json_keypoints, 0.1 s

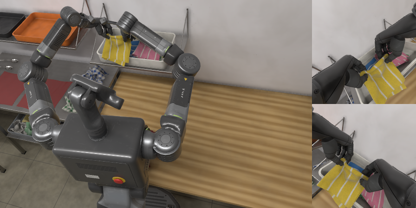R 574 60 494, 7 25 -97, 99 7 9, 0, tips 16 42 122, 22 56 125, 4 56 124, -13 52 122, -28 53 109. L 587 153 497, 0 -26 -97, -93 36 -9, 0, tips 16 -44 121, 20 -59 125, 4 -59 125, -12 -54 120, -27 -56 109. Base. Camera -438 -339 1293, 60 18 -78, 16 -98 -10
{"right": {"points": [564.8, 30.8, 609.7, 563.6, 59.6, 492.8, 583.5, 60.9, 494.6], "thumb": [16.3, 41.7, 122.5], "index": [21.8, 56.4, 125.3], "middle": [4.1, 56.1, 124.5], "ring": [-12.7, 51.6, 121.7], "little": [-27.5, 53.5, 109.5]}, "left": {"points": [587.0, 184.3, 612.9, 577.5, 156.7, 496.0, 596.1, 149.5, 497.9], "thumb": [16.0, -44.2, 121.4], "index": [20.5, -59.0, 124.8], "middle": [4.4, -59.1, 125.3], "ring": [-11.8, -54.3, 120.2], "little": [-27.5, -56.1, 109.3]}, "base": [0.0, 0.0, 0.000]}

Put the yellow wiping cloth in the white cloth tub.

{"right": {"points": [589.3, 29.2, 601.5, 587.0, 57.6, 484.6, 606.9, 59.0, 486.2], "thumb": [17.1, 57.6, 115.5], "index": [20.5, 44.6, 120.5], "middle": [4.5, 52.6, 122.9], "ring": [-12.7, 52.3, 121.7], "little": [-27.5, 53.4, 109.5]}, "left": {"points": [612.5, 181.2, 604.5, 602.0, 154.0, 487.7, 620.8, 146.8, 489.4], "thumb": [16.8, -55.7, 116.4], "index": [20.1, -48.8, 120.9], "middle": [4.5, -53.3, 122.9], "ring": [-11.8, -53.5, 120.6]}, "base": [-0.1, -0.1, 0.000]}
